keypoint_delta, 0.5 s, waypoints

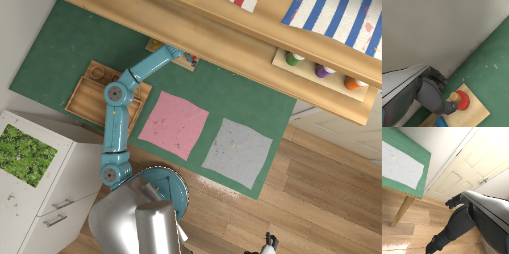R 271 936 -369, 0 100 0, 80 0 60, 96, tips 15 -12 123, 21 106 124, 4 106 125. L 7 1003 474, 0 100 0, -49 0 -87, 47, tips 15 -16 124, 21 -78 125, 4 -78 125. Base. Camera 1932, 0 99 11, 100 0 0

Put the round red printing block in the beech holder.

R500500500 L500539500507501512492501486t500493500i500509500m500508500 B500500500
